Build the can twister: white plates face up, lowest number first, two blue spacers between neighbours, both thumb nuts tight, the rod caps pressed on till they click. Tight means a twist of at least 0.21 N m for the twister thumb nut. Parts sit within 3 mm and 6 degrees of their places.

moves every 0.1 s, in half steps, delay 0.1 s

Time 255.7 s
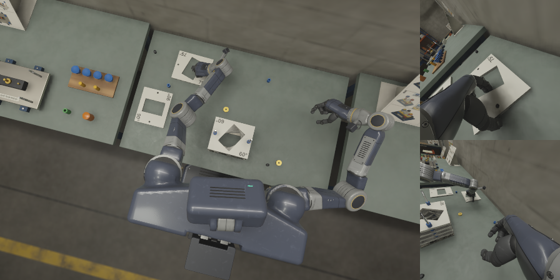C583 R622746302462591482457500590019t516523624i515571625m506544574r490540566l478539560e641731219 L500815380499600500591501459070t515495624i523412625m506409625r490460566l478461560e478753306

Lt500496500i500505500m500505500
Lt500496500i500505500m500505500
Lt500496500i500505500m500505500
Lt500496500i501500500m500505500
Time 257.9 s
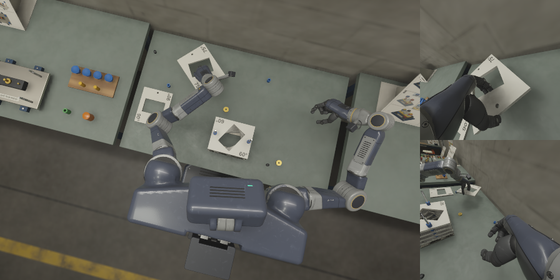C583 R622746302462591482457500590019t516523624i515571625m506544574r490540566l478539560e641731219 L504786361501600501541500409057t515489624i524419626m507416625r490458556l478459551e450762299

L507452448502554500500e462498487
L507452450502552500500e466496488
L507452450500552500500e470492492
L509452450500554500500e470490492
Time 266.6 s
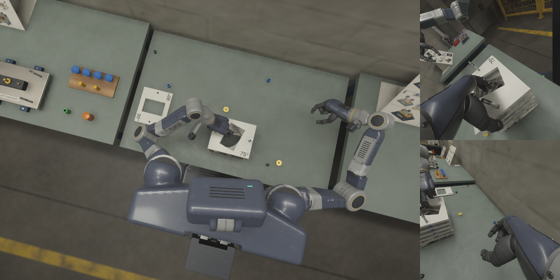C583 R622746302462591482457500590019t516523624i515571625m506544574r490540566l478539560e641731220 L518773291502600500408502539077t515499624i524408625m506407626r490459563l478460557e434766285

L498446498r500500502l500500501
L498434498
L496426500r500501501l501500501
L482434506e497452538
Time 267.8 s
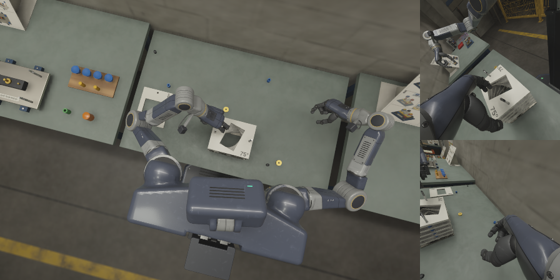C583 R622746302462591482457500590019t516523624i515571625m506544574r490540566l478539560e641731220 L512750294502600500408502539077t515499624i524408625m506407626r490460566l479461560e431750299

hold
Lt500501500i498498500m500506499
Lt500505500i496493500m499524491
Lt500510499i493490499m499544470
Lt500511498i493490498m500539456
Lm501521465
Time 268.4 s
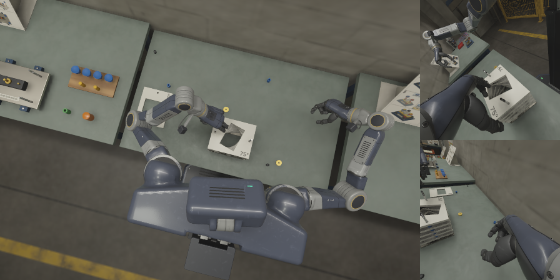C583 R622746302462591482457500590019t516523624i515571625m506544574r490540566l478539560e641731220 L512750294502600500408502539072t515505624i520400625m505436613r490460566l479461560e431750299

hold
Lm501502493
Lm500500495
hold
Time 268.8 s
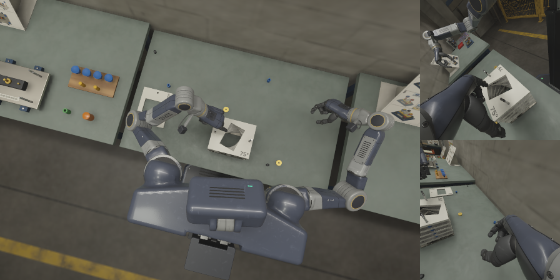C583 R622746302462591482457500590019t516523624i515571625m506544574r490540566l478539560e641731220 L512750294502600500408502539072t515512623i515394624m506457578r490460566l479461560e431750299

hold
hold
R492510512500504500500 L484508512498490500500t500496502i500502501
R484524530500510500500 L468520530494478500500t500483502i500510502
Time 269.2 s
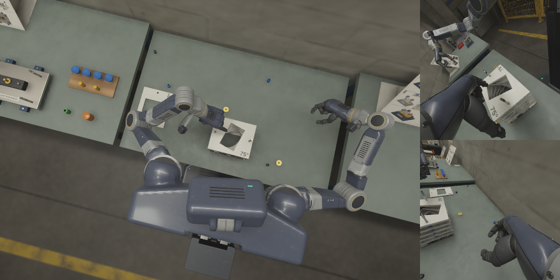C583 R622746302462591482457500590019t516523624i515571625m506544574r490540566l478539560e641731220 L511750295502600500408502538072t515512623i515394624m506456574r490460566l479461560e431750299

R477536546500516500500e496512518 L453532547490468500500i500511502
R475544558500520498500 L443538559490460500500i500511500
R469554570500524498500 L433546569488452500500t500491499
R467564578502526500500 L425550577486448500500t500488500i500503498e473530434
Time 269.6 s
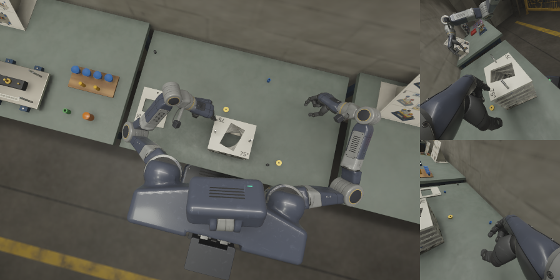C583 R617755314460591486469501595019t516523624i515571625m506544574r490540566l478539560e640734223 L501758306503600493401504512047t515495625i515410627m506456574r490460566l479461560e425757288

R465568582502528500500 L421552581486444502500t500487500i500508499e477522442
R465568584502530500500 L421554581486444502500t500489500i500512500e487520452
R465568584502528498500 L423554579486444500500t500492500i500512500e493518462
R465568584500528498500 L421554579488444498500t500499500i500512500e498516470
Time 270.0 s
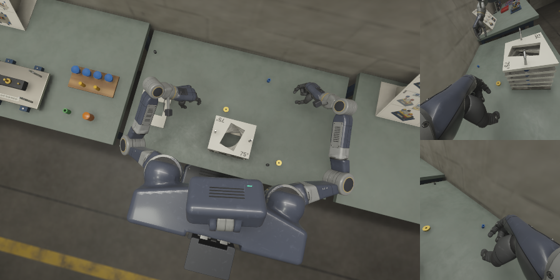C583 R610771333458590495489500599019t515523624i515571625m506544574r490540566l478539560e637740232 L484770324508598483405503469027t515480625i515420625m506456574r490460566l479461560e420763275

R465568586500530500500 L421552581490444494500t500499500i500505500e502514474
R465568584502530500500 L421552579490444490500t501498500i500505500e504512480
R465568582502528498500 L421552579492444490500t501493499i501507499m500500499r500500499l500500499e506512486
R467566580502528498500 L421552579492442490500t500498500i500502500m501500500r500499500l500499500e506508494
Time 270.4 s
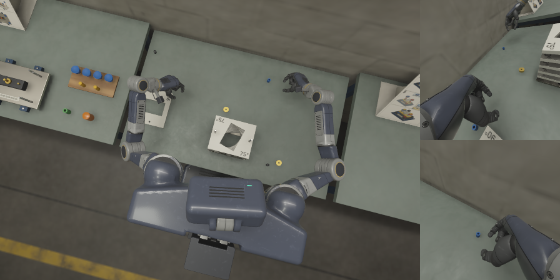C583 R602786353458591504510501599019t515523624i515571625m506544574r490540566l478539560e631744245 L467782342522595480427502432020t515477625i515428625m506456574r490460566l479461560e420766269

R473560566502524500500 L423552579492442490500t500491498i500509498m500500499r500499499l500500499e506504502
R481556546502518500500 L425552575492446490500t500502500i499498500m500500501r500500501l500500501e506502510
R490550524 L437550563494452492500e506500512
R498538508502504498500 L453546549496462494500t500505501
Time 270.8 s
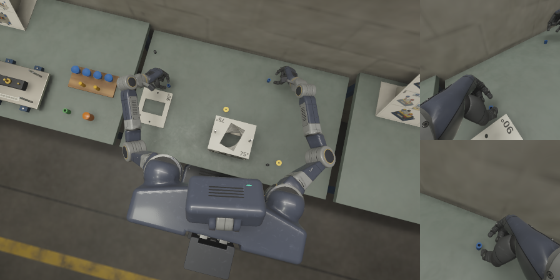C583 R597799366459591510525501597019t516523624i515571625m506544574r490540566l478539560e623747257 L450794359537592485461500408014t515473624i515433625m506457574r490460566l479461560e421767268

R502520500 L474540528498478498500
R502506498500502500500 L494532512
L502518504502498500500
L502506500
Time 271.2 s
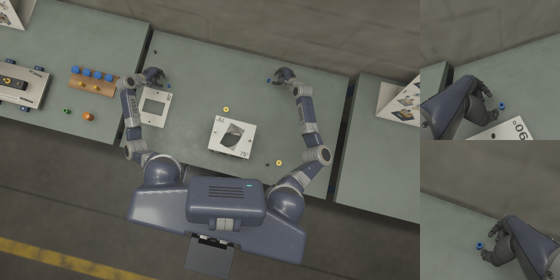C583 R597803367459591511526500596019t515523624i515571625m506544574r490540566l478539560e621749258 L445803364541590488474499404019t515477624i515430625m506456574r490460567l479461560e423768270

hold
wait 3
L502498498
R502498496 L504496498
hold
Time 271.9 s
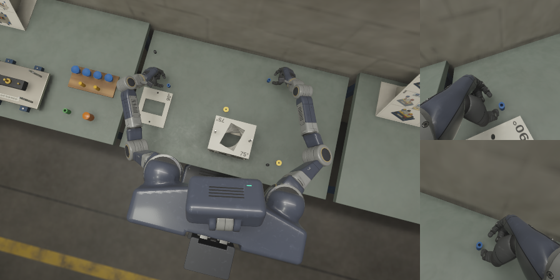C583 R597803367459591511526500596019t515523624i515571625m506544574r490540566l478539560e621749258 L445803365541591489474500403019t515477624i515430625m506456574r490460567l479461560e424768270

R502498498 L502498498
hold
hold
R494514500 L508512496
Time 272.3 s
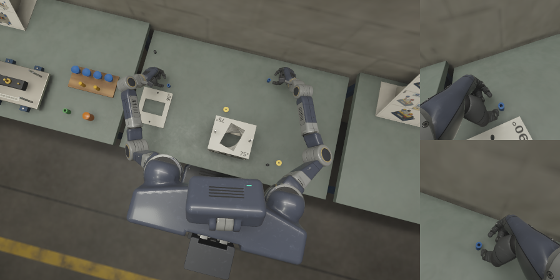C583 R597803367459591511526500596019t515523624i515571625m506544574r490540566l478539560e621749258 L446803365541591489474500403019t515477624i515430625m506456574r490460567l479461560e424768270

R488528502 L514528494
R484536502 L518536492
R484538502 L518536492
R486532502 L516532494502500500500
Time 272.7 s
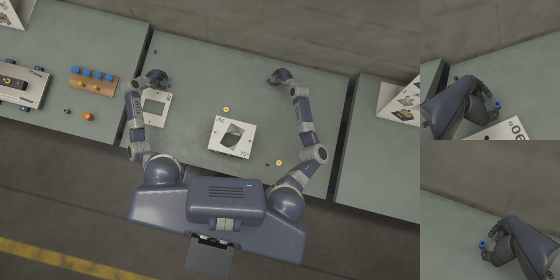C583 R594810368459591511526500596019t516523624i515571625m506544574r490540566l478539560e618751259 L449809364541591489474500403019t515477624i515430625m506456574r490460567l479461560e426771268

R488524500 L512526494
R494514498 L508514496
R496504498 L504504496
L502500498
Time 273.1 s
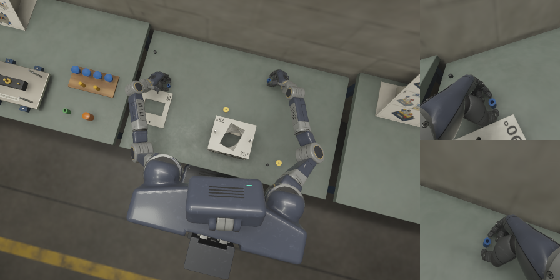C583 R592814368459591511526500596019t515523624i515571625m506544574r490540566l478539560e615753260 L451814363541591489474500403019t515477624i515430625m506456574r490460567l479461560e428773267

hold
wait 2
Rt500505500i500495500 Lt500494500i500504500
hold
Ri500495500 Lt500495500i500504500
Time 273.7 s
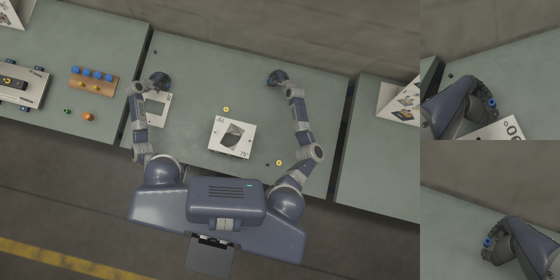C583 R592815368459591511526500596017t516524624i515570626m506544574r490540566l478539560e615753260 L451815363541591489474500403017t515475624i515430625m506456574r490460567l479461560e429773267

Rt499504500i500495500 L500498496t500495500i500504500
Rt499504500i500495500 Li500504500
Rt499504500i500494500 L500498498t500496500i500504500
Rt500504500i500494500 Lt500496500i500504500
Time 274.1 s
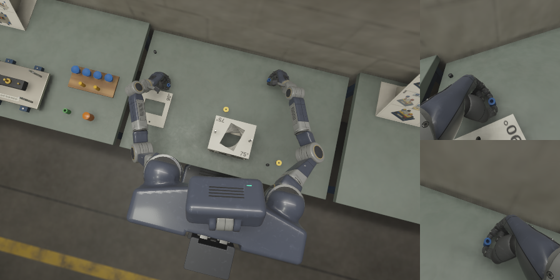C583 R592815368459591511526500596007t515531624i515562626m506544574r490540566l478539560e615753260 L451815363541591489474500403007t515468624i515436625m506456574r490460567l479461560e429773267

Rt500502500 Lt499495500i500504500
Rt501504499i501495498 Lt500498499i500502499r500500499l500500499
R500500498t501509497i501492496m500500497r500500497l501501498 Lt501494498i501506498m500500498r500500498l500500498
Rt501511496i501491496 Lt501491497i501509497m500500497r500500497l501500497
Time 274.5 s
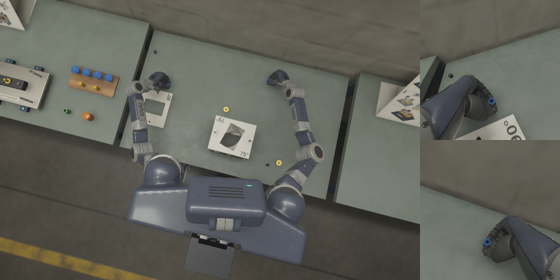C583 R592814368459591511526500596005t515531625i516559626m506544574r490540566l478539560e615753260 L451814363541591489474500403005t515466625i515438625m506456574r490460566l479461560e429773267

Rt501511497i502491497m500500497r500500497l501501497 Lm500500497r500500497
Rm500500497r500500497 Lt501490497i502509498m500500497r500500497l501499497
Rm500500497r500500497l500500498 Lm500500497r500500497
Ri501490497m500500497r500500497l500500498 Lm500500497r500500497l500500498
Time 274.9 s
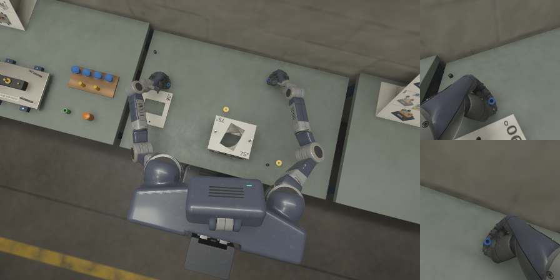C583 R592815368459591511526500596004t515533624i516560625m506544570r490540562l479540556e615753261 L451815363541591489474500403003t515466624i516438625m506456570r490460562l479460556e429773267

Li501509497m500500497r500500497l500500498
Rm500500497r500501497l500501498
Lm500500497r500499497l500499498
Rm500500497r500501498l500501498
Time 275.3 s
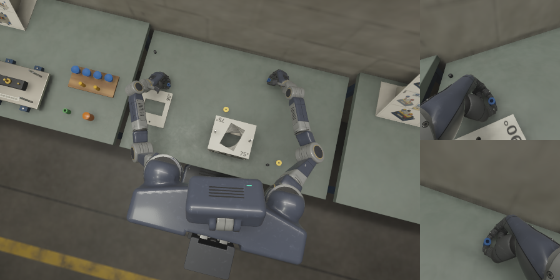C583 R592815368459591511526500596004t515533624i516559625m507544567r490540559l479540554e615753261 L451815363541591489474500403003t515465624i516439625m506456567r491460559l479460554e429773267

Lm500500497l500499498
Rm500501498r500501499l500501498 Lr499499499
hold
Lm500499499r499499499l500499499
Rm500500499r499501499
hold
Lr500498499
R500488498 L500488498
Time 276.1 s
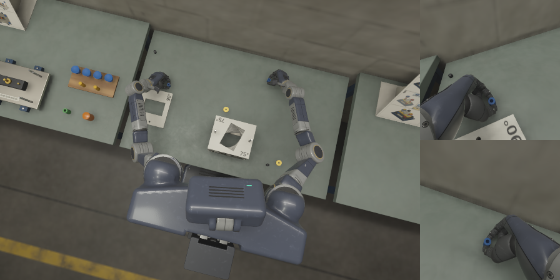C583 R592815368459591511526500596005t515533624i516559625m507545563r490542556l478542551e615753261 L451815363541591489474500403004t515465624i516439625m507455563r490458556l478458551e429773267

R500470498e512484502 L502470498
R500456496e520478498 L504454496
R496446492e520480496 L510444494e484488504
R492440482e524480488 L526440490
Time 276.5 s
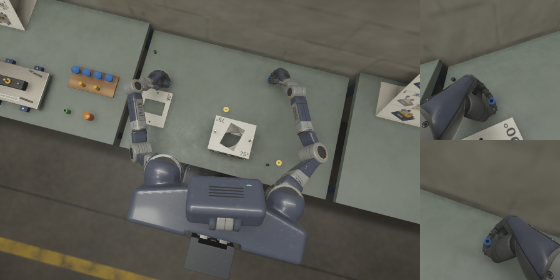C583 R592808368459591511527500596005t515533624i516559625m507545562r490543556l478542551e618751260 L451807363541591489474500403004t515465624i516439625m507455563r490457555l478458551e427772267

R484434470500498500500e528480480 L548438483
R475426458e532480474 L570434477
R465416446e534478470 L584426471
R461412439e534476470 L594424469
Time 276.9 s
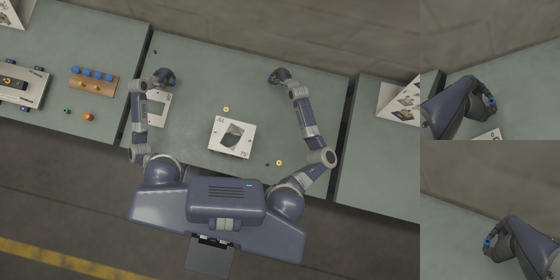C583 R588792361460591511526500597005t515533624i516559625m507545562r490543556l478542551e624746255 L463793359541591490474500403004t515465624i516439625m507455563r490457555l478458551e426772266

R459408437e530472474 L596424467
R459406437500498502500e526468480 L594422469
R457404437 L594422469
R457406437 L594424469498500500500
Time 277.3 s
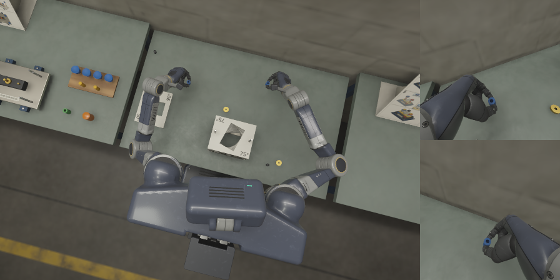C583 R579772348459591512526499597005t515533624i516559625m507545562r490543556l478542551e631740249 L484776353541591490474500403004t515465624i516439625m507455563r490457555l478458551e427771271

R459406437498498500500e516458498 L594422469
R461414441e514454502 L594422469
R465424448e510458506 L594424467
R471438458e506470506 L588428469
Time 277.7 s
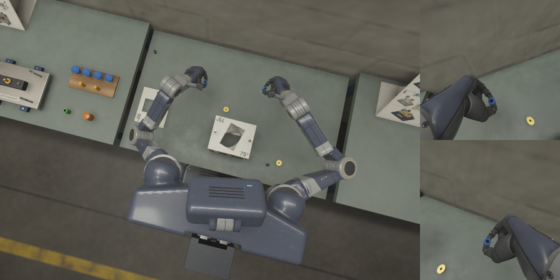C583 R570753335460591511526499597005t515533624i516559625m507545562r490543556l478542551e635732247 L505759346540591489474500403004t515465624i516439625m507455563r490457555l478458551e430764285

R478452468e504476506 L580436473
R486470480e502480506 L564446477500498500500
R494486490500498500500 L548460483t502491497
L530474490500500498500
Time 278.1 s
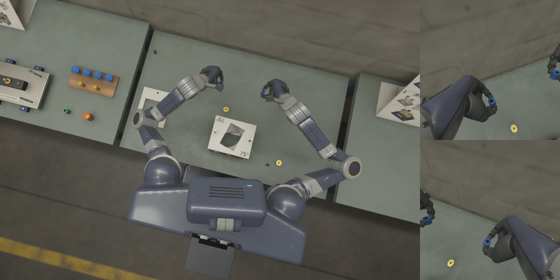C583 R566744329459591511525500597005t515533624i516559625m507545562r490543556l478542551e636726248 L521746340540591489475500403004t515465624i516439625m507455563r490457555l478458551e437753300

L512488494
R498500498
hold
hold
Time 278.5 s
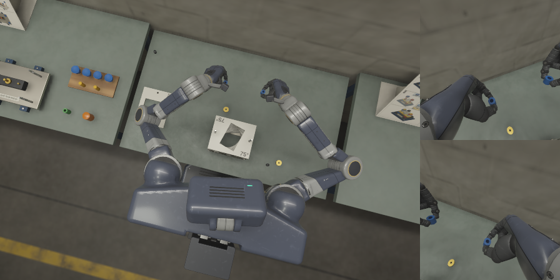C583 R566744329459591511525500597005t515533624i516559625m507545562r490543556l478542551e636726248 L524744340541591489475500403004t516465624i516439625m507455563r490457555l478458551e440750303

L498500498
hold
L496502498
hold
hold
